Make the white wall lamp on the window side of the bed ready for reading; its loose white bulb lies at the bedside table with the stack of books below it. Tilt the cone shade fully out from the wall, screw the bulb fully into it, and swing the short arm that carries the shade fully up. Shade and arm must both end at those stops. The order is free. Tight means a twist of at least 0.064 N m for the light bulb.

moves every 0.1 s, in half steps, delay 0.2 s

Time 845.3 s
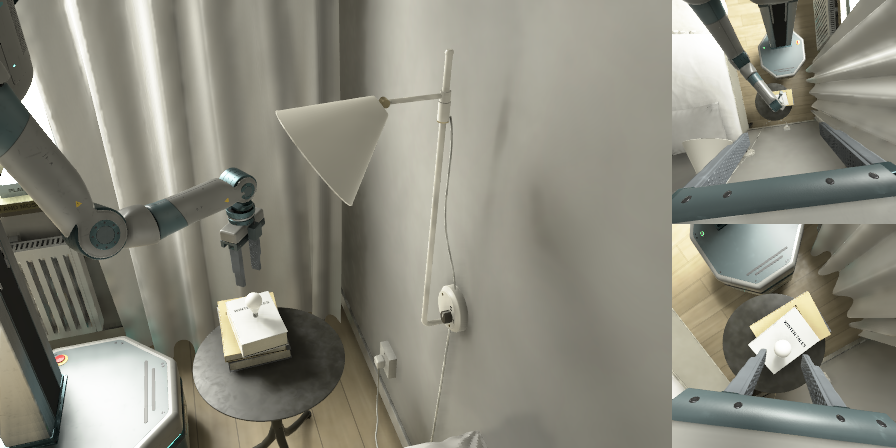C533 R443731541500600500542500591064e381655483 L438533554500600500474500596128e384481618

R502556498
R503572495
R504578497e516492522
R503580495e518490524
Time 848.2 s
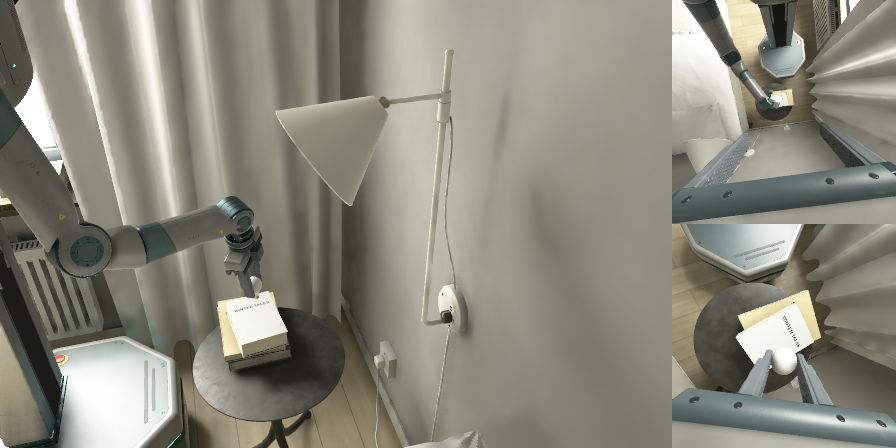C533 R446734536507596528520471594043e376655462 L438533553500600500474500596128e384481618

R527370439533486465500
R528368435530488461500
R532368432530490459500
R534368430528490457500
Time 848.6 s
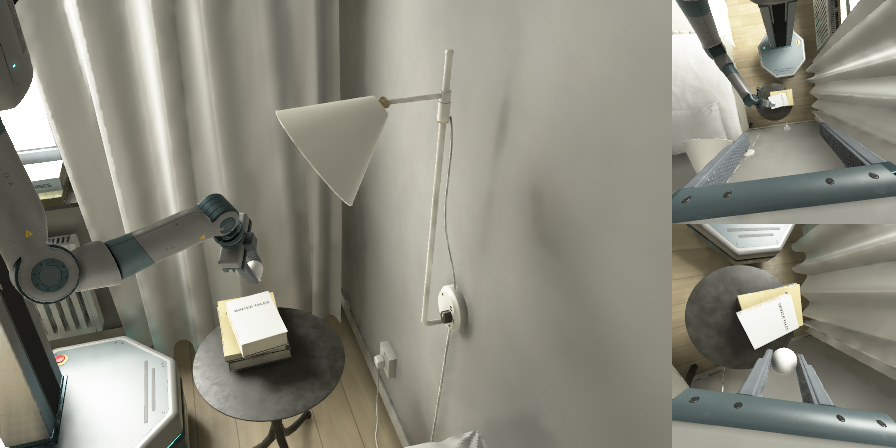C533 R451714527520586547504452587043e369652441 L438533553500600500474500596128e384481618

R535368428526492456500
R537368426523494454500
R539370425523496454500
R541370427521496452500
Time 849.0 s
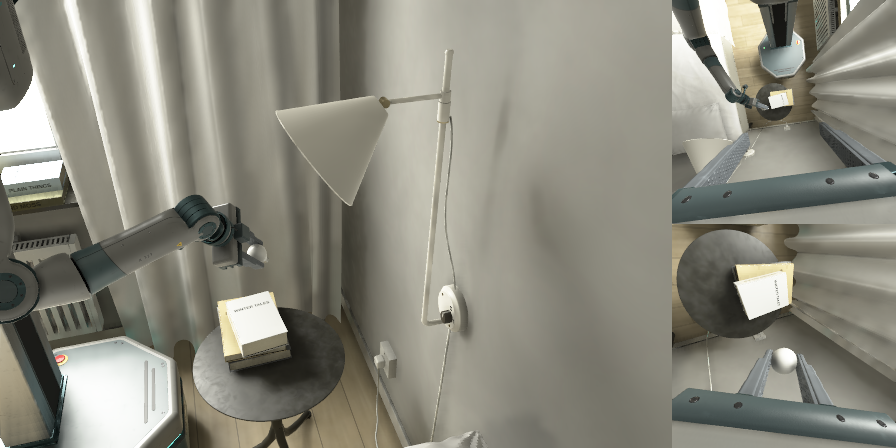C533 R456693516535572560487440579043e362645423 L438533553500600500474500596128e384481618

R541372427519498453500
R542376429517500451500
R542380431514500449500
R542382433512502450500
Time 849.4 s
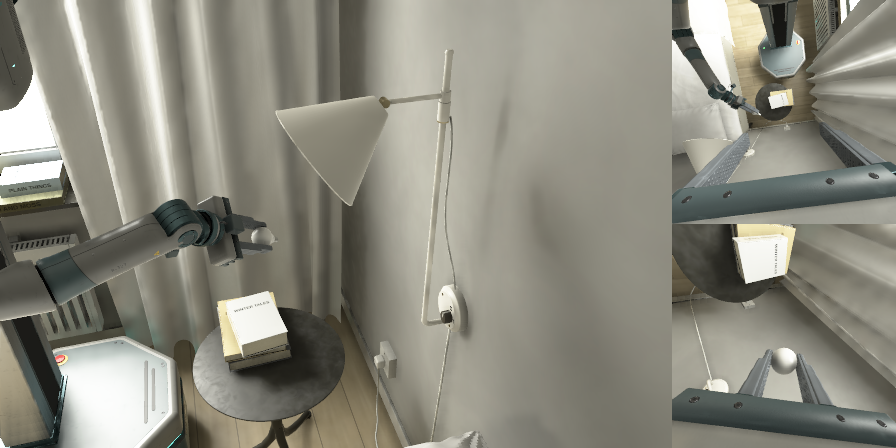C533 R463673504550553568469437571043e358635409 L438533553500600500474500596128e384481618

R545384434510504448500
R543388439509506450500
R544394443506508448500
R544400447507512450500
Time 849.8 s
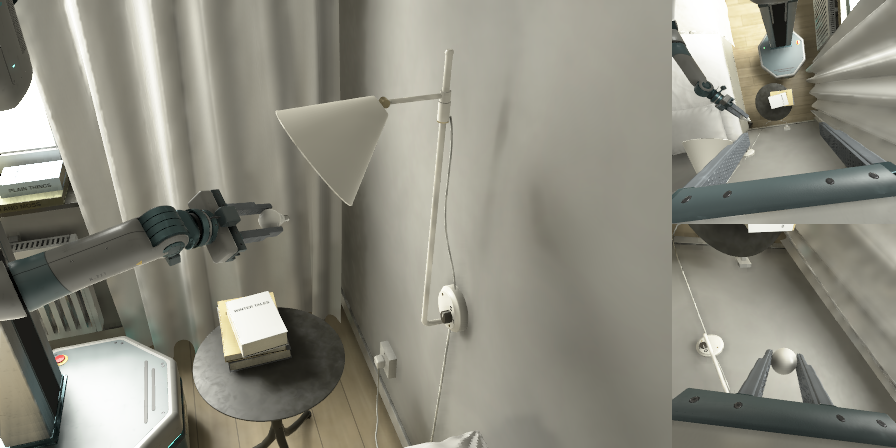C533 R470654493562532571453443567043e356626399 L438533553500600500474500596128e384481618

R545404451504514449500
R541408453505516451500
R540412457503518451500
R539416462501520451500
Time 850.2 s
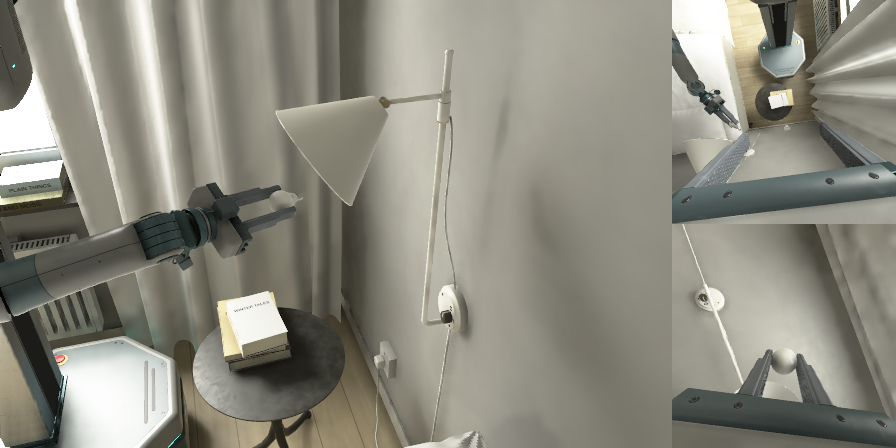C533 R478638485572511568442455569043e351631403 L438533553500600500474500596128e384481618

R539420466501522451500
R540426470501524453500
R538432474503526455500
R537436480504528457500
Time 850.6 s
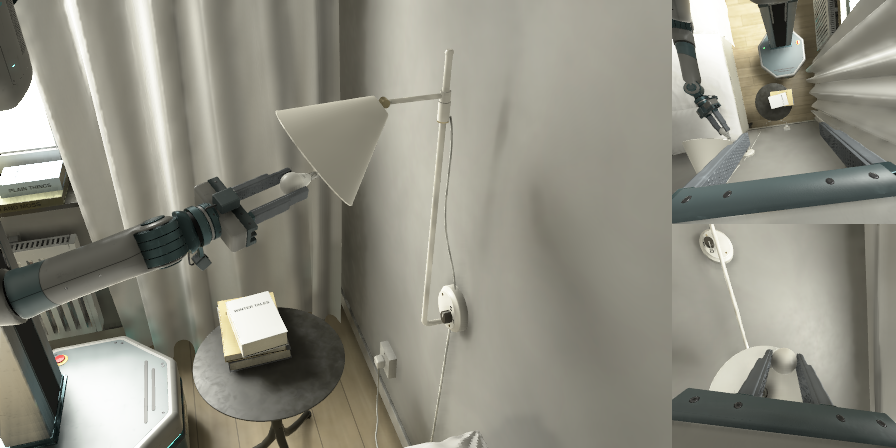C533 R485625478579490560440470574043e349646422 L438533553500600500474500596128e384481618

R534440483504530457500
R534444487504532459500
R533448489504532461500
R531452491504532463500
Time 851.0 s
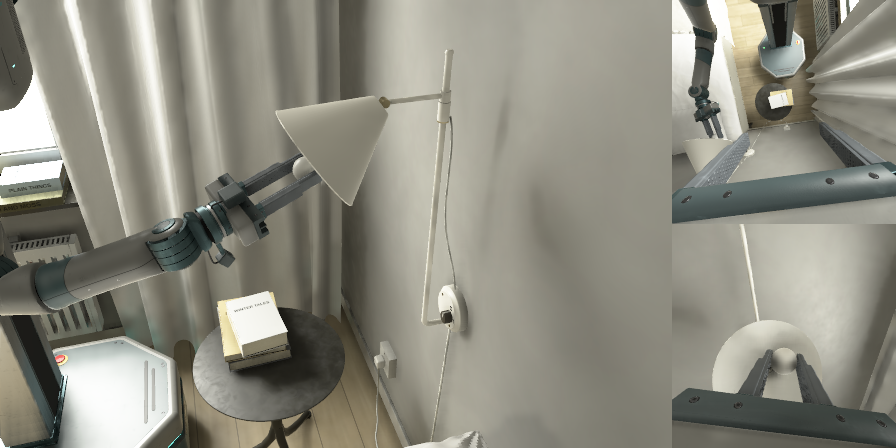C533 R491615474583470548446483582043e353657447 L438533553500600500474500596128e384481618

R529458493507532465500
R522466497506528471500
R516474500507524477500
R510480498504518483500
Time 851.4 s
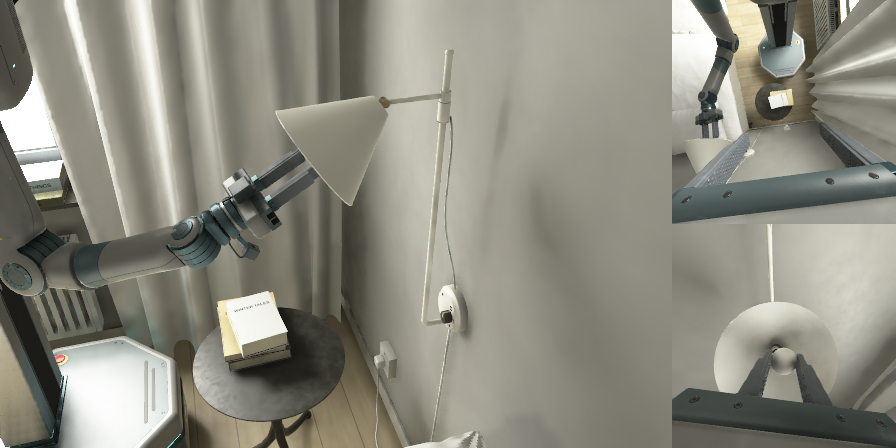C533 R497608473581451532459490590043e362660474 L438533553500600500474500596128e384481618

R506484499504512489500
R502490500503508493500
hold
hold
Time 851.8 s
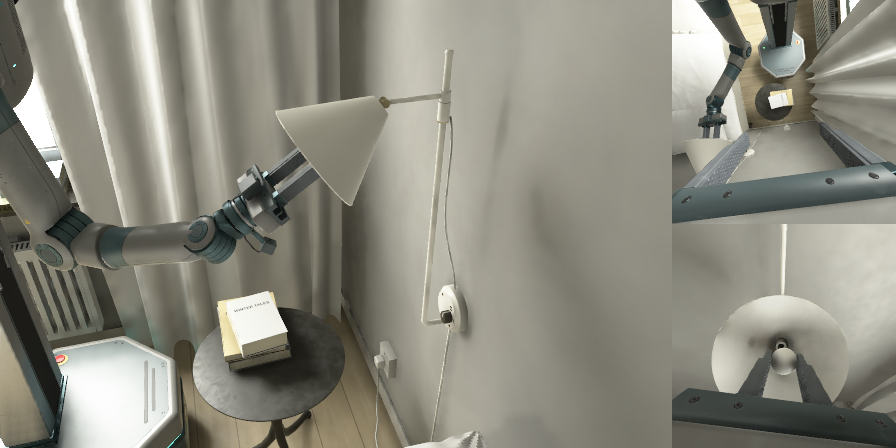C533 R499605472579443523467491594043e366659485 L438533553500600500474500596128e384481618

hold
hold
R500496502
R504494501
R508492501
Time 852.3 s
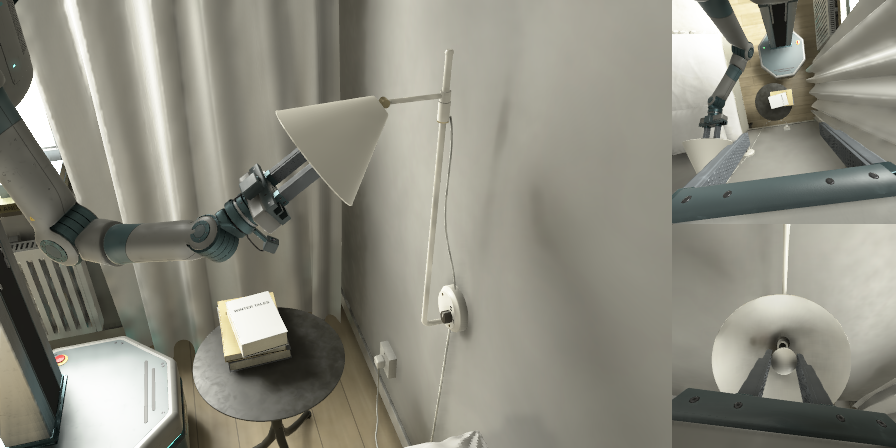C533 R499605472579442521468491594043e367659486 L438533553500600500474500596128e384481618

R510492500498498498500
R510492500
R510490502
R510488502
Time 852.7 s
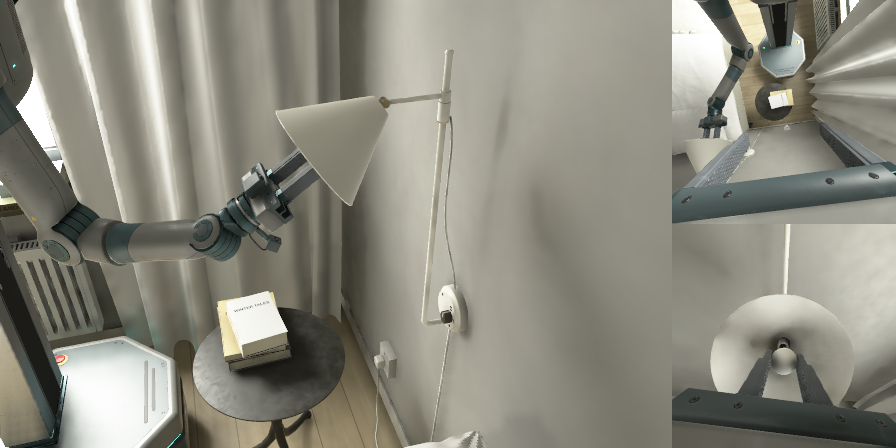C533 R501604472579442522467491594043e369659485 L438533553500600500474500596128e384481618

R509488505e513498492
R509488505
R509488505
R509488505
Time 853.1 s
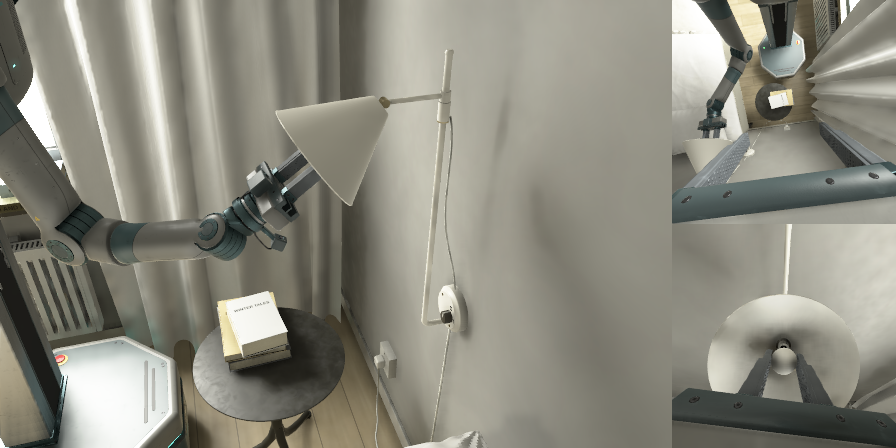C533 R503603473578442523467492594043e371658484 L438533553500600500474500596128e384481618

R509488505
R509488505
R509488505
R509488505
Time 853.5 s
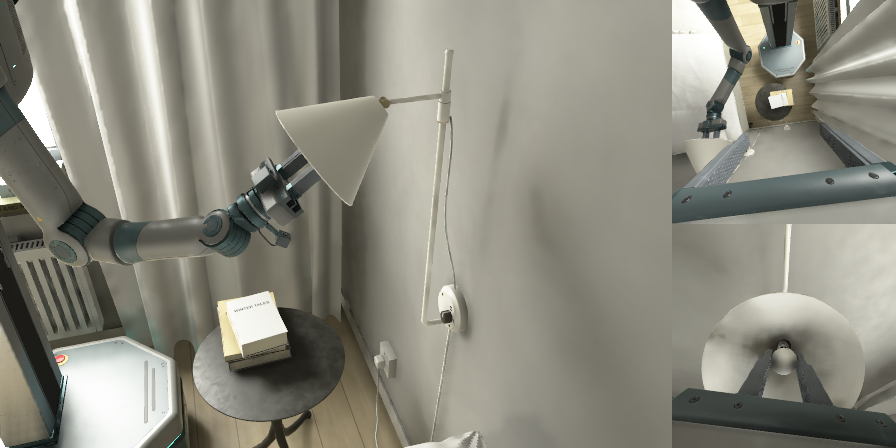C533 R505602473578442523467492594043e372658484 L438533553500600500474500596128e384481618

R509488505
R509488505
R509488505
R509488507
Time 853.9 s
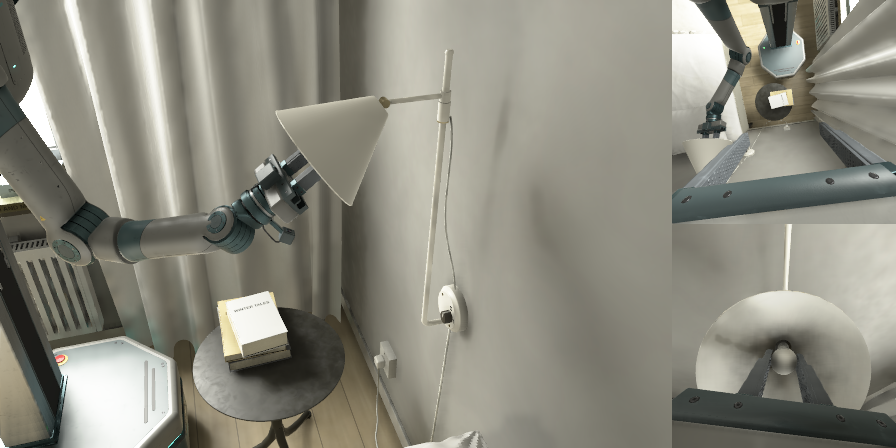C533 R507600474578442523467492594043e374657484 L438533553500600500474500596128e384481618

R509488507
R496498503
hold
hold
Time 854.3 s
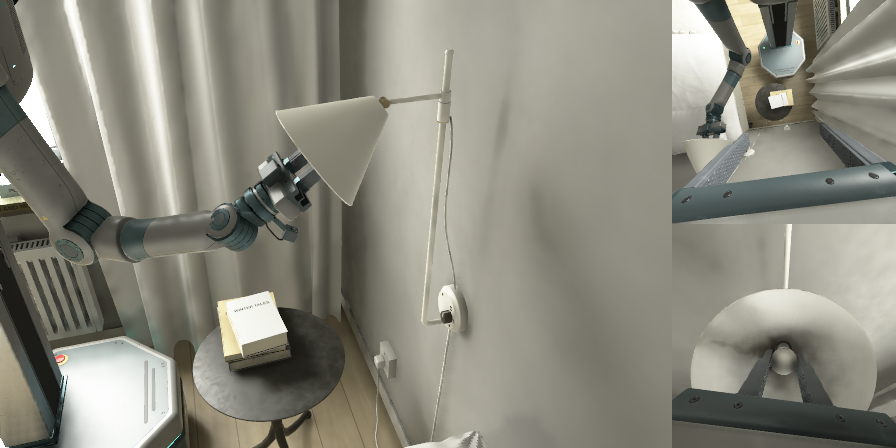C533 R508599474578442522467492594043e375657484 L438533553500600500474500597128e384481618

hold
hold
hold
R498496502519486505500
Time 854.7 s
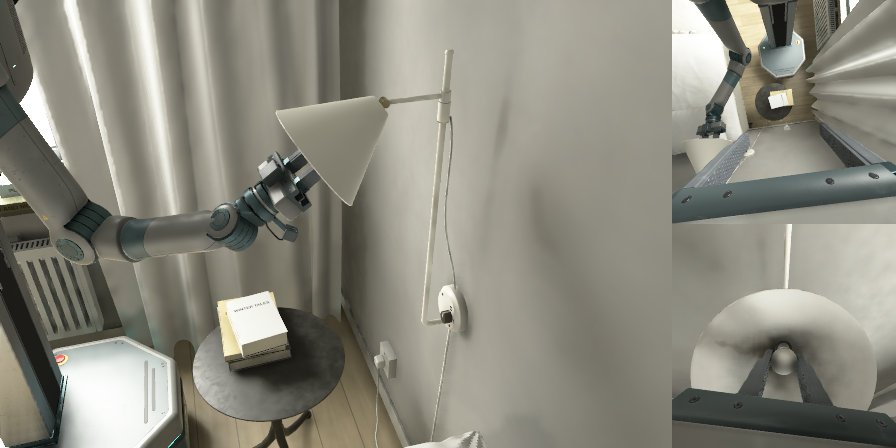C533 R508600474578442522467492594043e375657484 L438533553500600500474500596128e384481618

R499496504542468512500
R501496504572448519500
R499496504593432526500e491502443
R499496504606422528500
R499496504610416532500
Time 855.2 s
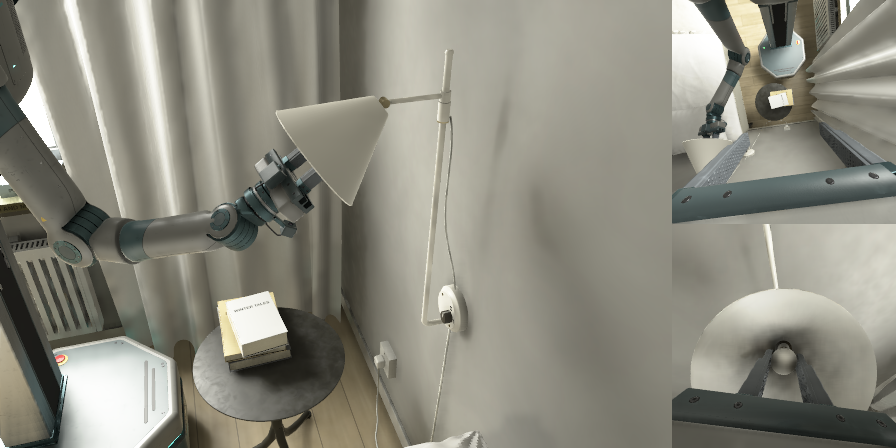C533 R508599474578442522453467582043e374658480 L438533553500600500474500596128e384481618

R499496504612416531500e492498424
R499496504612416531500
R499496504612416531500
R499496504610418530500e500492449
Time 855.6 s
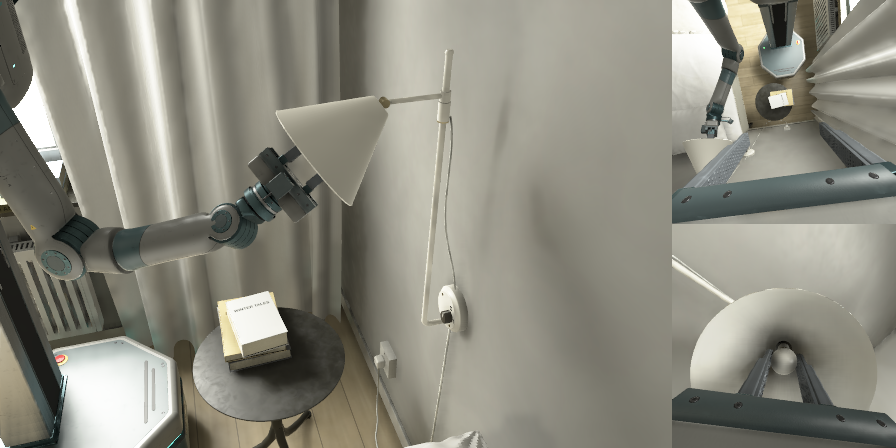C533 R508599474579442522438424520043e372658468 L438533553500600500474500596128e384481618

R499496504608418530500e504494471
R499496504608420530500e504496485
R499496504608418530500e505498493
R499496504608420530500e505498493
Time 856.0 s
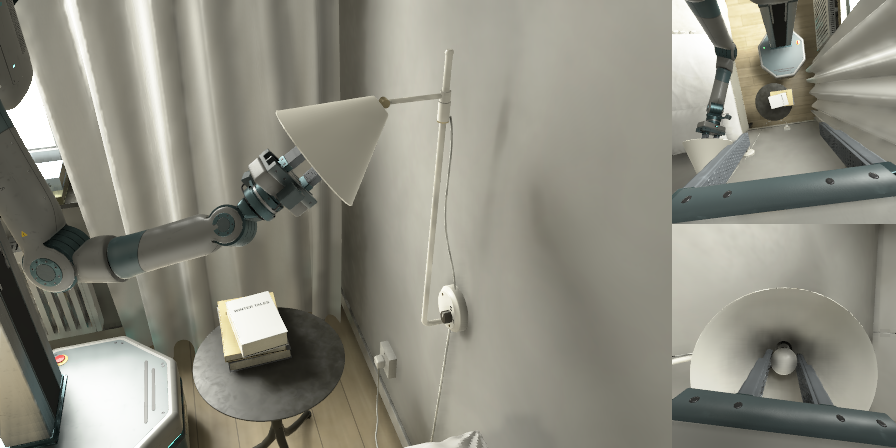C533 R508599474578442522460426446043e371657463 L438533553500600500474500596128e384481618

R499496504608420530500e505498493
R499496504608420530500e505498493
R498496502608418530500e505498495
R498496502607418528500e505498495
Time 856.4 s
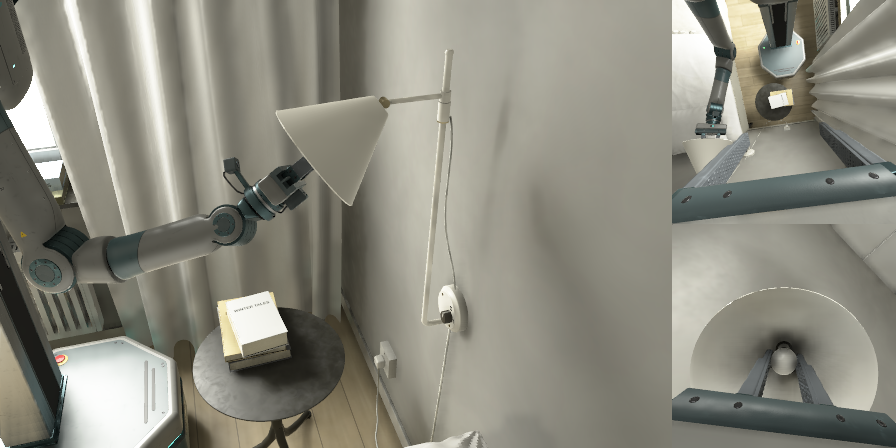C533 R508599474579442522504470405043e371657462 L438533553500600500474500596128e384481618

R496496503607420528500e506498497
R496498503607420528500e503498495
R496498503608420530500e504498497
R494498503608418530500e502498498
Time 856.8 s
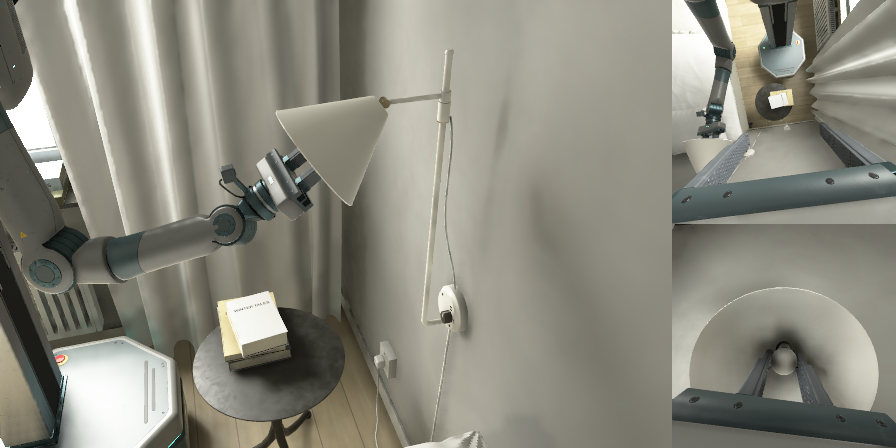C533 R508599474579442522546532417043e372657462 L438533553500600500474500596128e384481618

R494500501608420530500e502500500
R494500501607420528500e502500498
R492500501607420528500e501500496
R492500501608420530500e499496482
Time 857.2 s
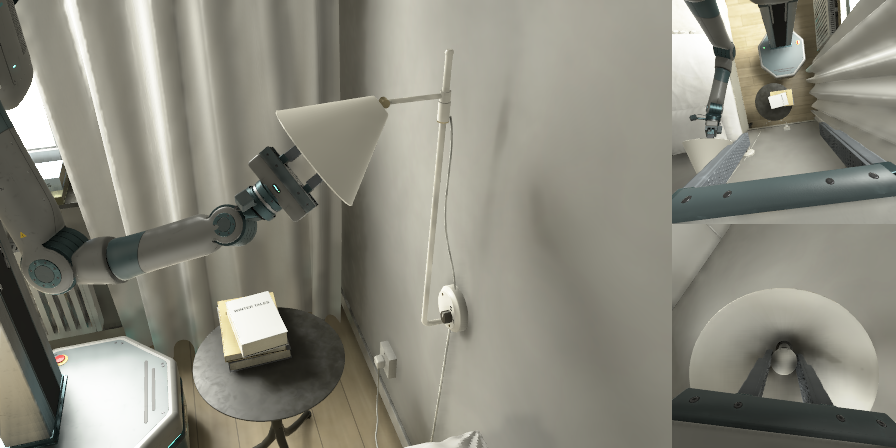C533 R508599474579442522562575477043e372657461 L438533553500600500474500596128e384481618

R492502501604422529500e498494472
R492502501593430526500e498494476
R492502501574444521500
R492500501547464513500
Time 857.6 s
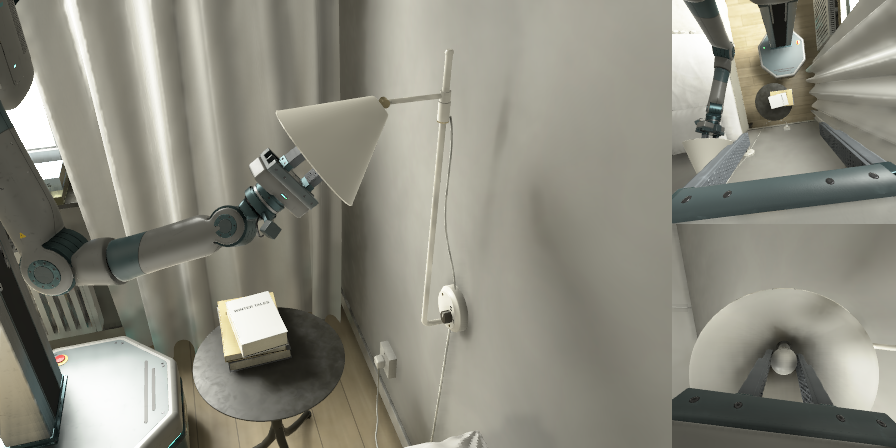C533 R508599474578442522543576548043e371656459 L438533553500600500474500596128e384481618

R492500501523482507500
hold
hold
hold
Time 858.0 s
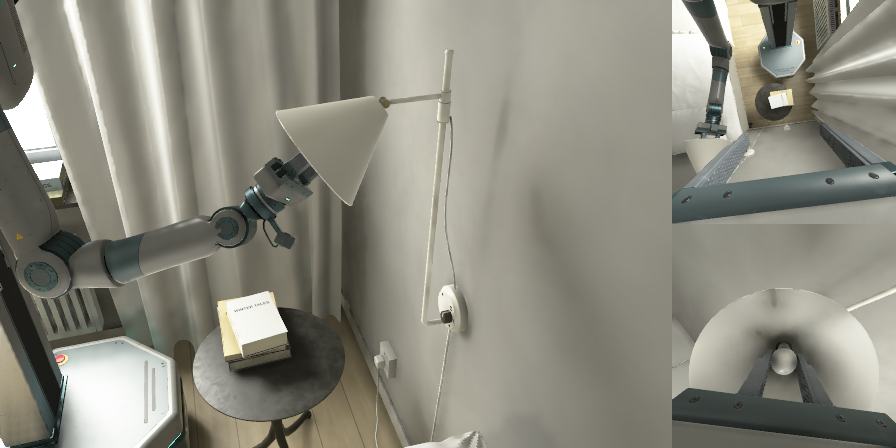C533 R508599474578442522525562574043e371656457 L438533553500600500474500596128e384481618

R496496501500500500500
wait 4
R496496503500500500500
hold
hold
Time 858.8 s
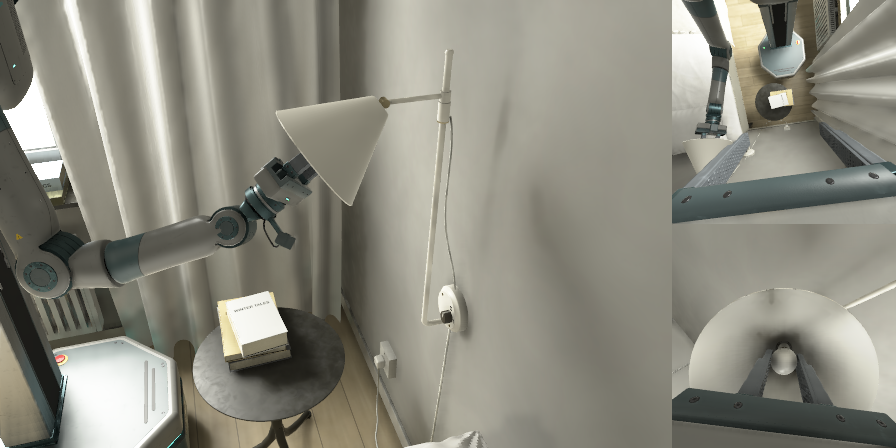C533 R508599474579442522524561575043e371656457 L438533553500600500474500596128e384481618

hold
R494498501498502498514
R494498501494504499500
R494500501485510496500
R496498503472520492500
R498498502449538486500
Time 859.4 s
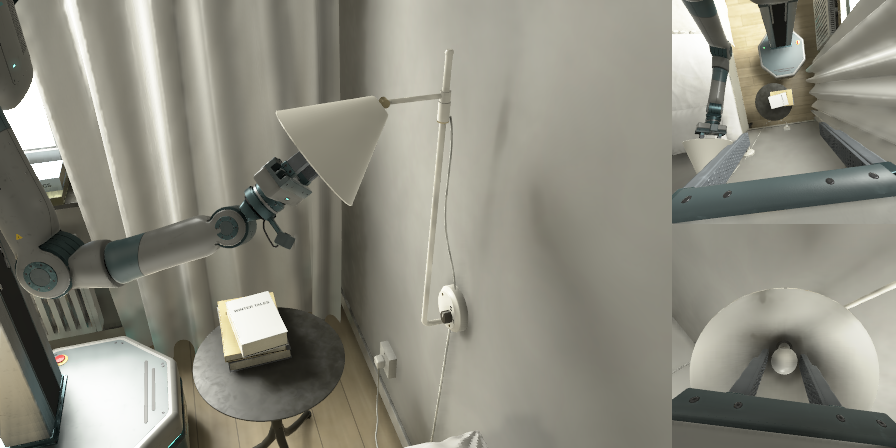C533 R508599474578442522525563574057e371656457 L438533553500600500474500596128e384481618

R498496502426554479500
R498496502407568476500
R496496503397574473500
R496496503392578470500
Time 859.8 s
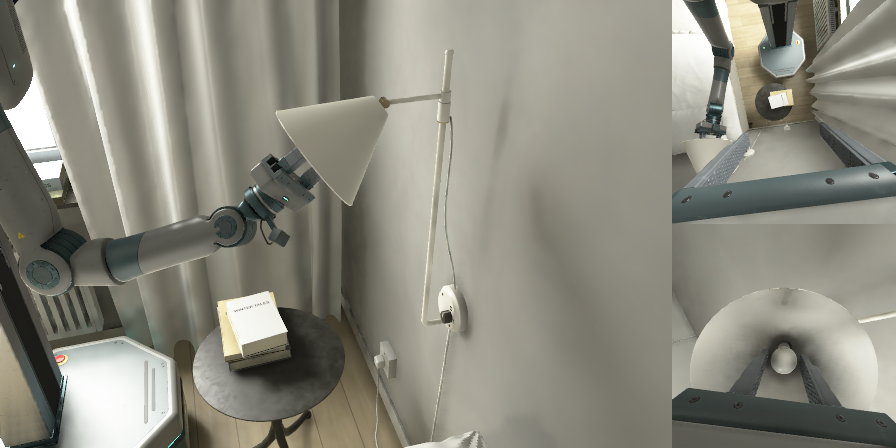C533 R508599474578442522544577545057e372657462 L438533553500600500474500596128e384481618

R496498501390580470500
R498498502390580468500
R498498502390582468500
R498498502390582468500
